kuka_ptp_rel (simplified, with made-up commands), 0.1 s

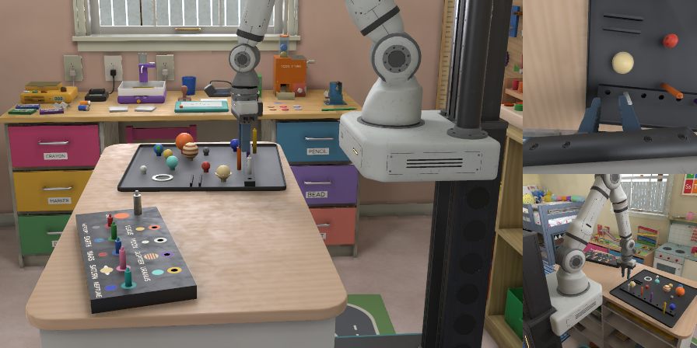R joints 11 29 135 1 15 -21, 419 -71 107, 1 0 -100, 14 -99 0, 27. Torso joints 568. Base. Camera 527 1598 553, -9 -95 -30, -100 9 1

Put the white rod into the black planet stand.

PTP_REL {A1 1.72, A2 0.57, A3 0.00, A4 -0.31, A5 -0.07, A6 -1.10}
